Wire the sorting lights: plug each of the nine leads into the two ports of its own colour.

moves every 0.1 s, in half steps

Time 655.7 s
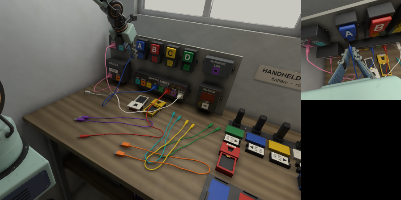C531 R484569472526579555590500457011e424472367

R509502510487518506500
R506502507491514505500
R503500503494508502500
hold
hold
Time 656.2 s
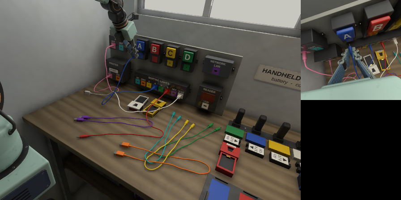C531 R485569473529583547586499449011e418478373

hold
R502500501
R505500505
R508502506
R508502506
R508502508
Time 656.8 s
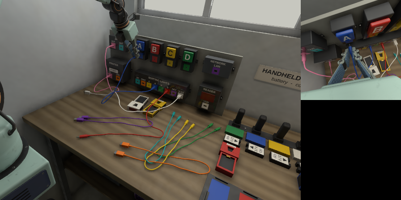C531 R487569474529583547586500449011e419479374

R508500508
R507500511
R505498511
R505498511502500499500
R506500509
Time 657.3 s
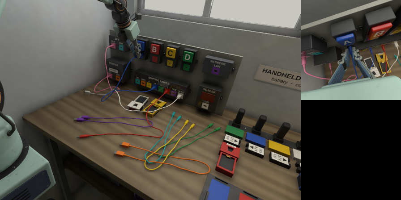C531 R488569477528583547586500449011e421481376

R507500511
R509498512502500499500
R510498514504500499500
R510498514
R511496518
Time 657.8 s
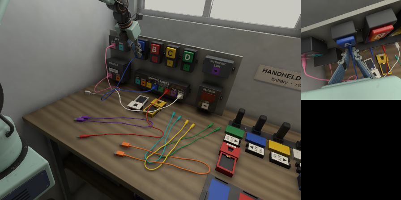C531 R489569478528583548586500449011e422482377

R512496522505500497500
R514496523
R514494521507500496500
R515492527
R518490530509500494500
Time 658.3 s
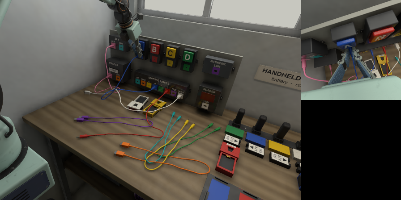C531 R490569479528583548586500449012e423483378

R519490532511500493500
hold
R503504503500500500500
hold
hold
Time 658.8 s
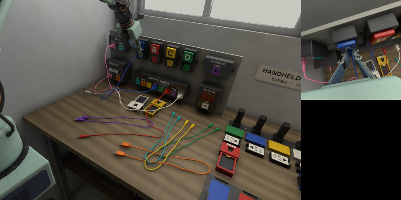C531 R491569480529583548586500449011e423483379

R503504503500500500500
hold
hold
R501502502
hold
hold
hold
R500500500
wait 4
R500500500500500500511
hold
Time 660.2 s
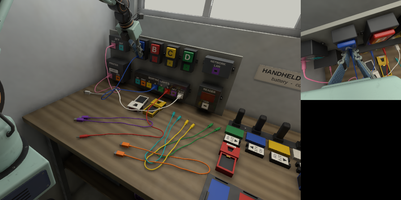C531 R491569480529583548586500449012e422483378

hold
hold
R498498501
R497494495
R495486483
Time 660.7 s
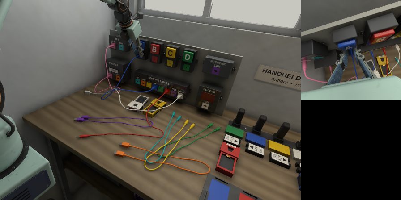C531 R490569480529583548586500449022e422482378

R496476470
R507472455500498500497
R523476440
R546486432500498500496
R563498427500496500500
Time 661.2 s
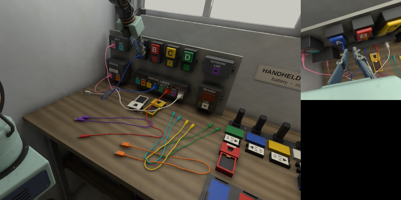C531 R495563467528582549587500450017e425473368

R575506424498496501500
R577508424499496502500
R577510424500496500495e551484466
R579508423500496500500e549488468
R577508424500496500500e550492470
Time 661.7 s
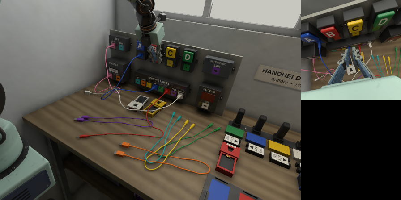C531 R515565446526583550589500454012e439467358

R579508423500496500500
R573514426500496500497
R569520432500496500500
R556532446500496500500
R541548460500496500500
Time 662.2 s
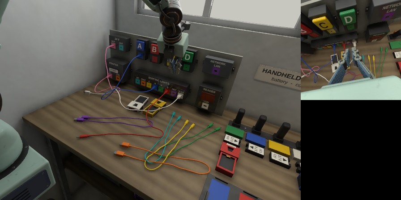C531 R534570427524582552591500458008e453467351

R525564477
R510576491499498498500
R501584498
R500588500500498500500e545534513
R500588500e548538510
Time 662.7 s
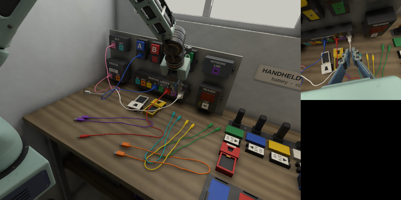C531 R537591424523582552592500460008e465475353

R500586500500498500500e553538504
R499578498e551538499
R500564500e545534496
R500548500e534528497
R500530500e522518496
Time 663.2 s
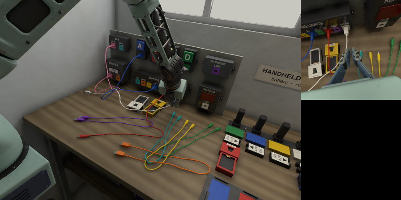C531 R537610424522582552592500461008e478484353

R499518498e512510499
Re504504499
hold
hold
hold
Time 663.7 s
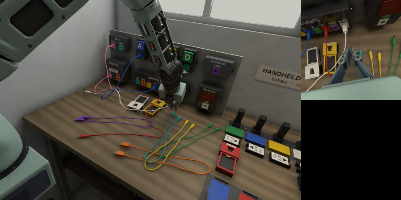C531 R537612423522582552592500461008e479486353

R502512501502496499500
R502524501502494499500
R504528499500494500500
R502522499500496500521
R500514500
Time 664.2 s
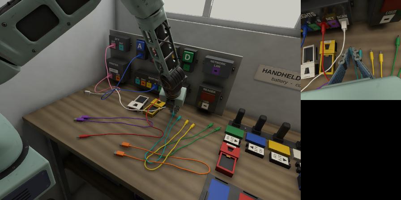C531 R538618424520582554593500464011e483490352

hold
hold
hold
R500504500
R500508500
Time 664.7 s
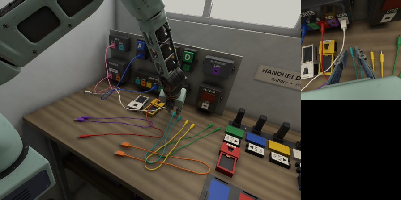C531 R538618424520582554593500464029e484491352

R500512500
R501516498
R500516500
R500512500
R498506501
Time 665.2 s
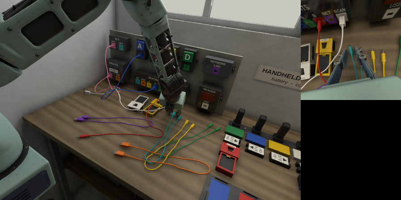C531 R538622423520582554593500464029e486493352

R500506500
hold
hold
hold
R500506500500500500490
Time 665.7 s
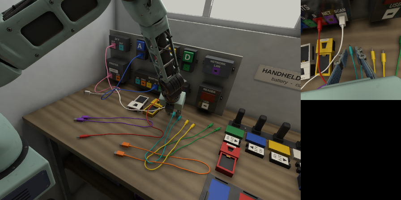C531 R538622423521582554593500464029e486493352

R500506500500500500490
R500506500498500501490
R500504500498500501480
hold
hold
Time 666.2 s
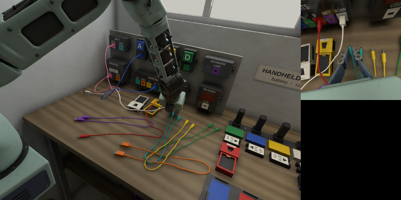C531 R538622424520582554593500464012e486493352

hold
hold
hold
hold
R496500493
R491494484
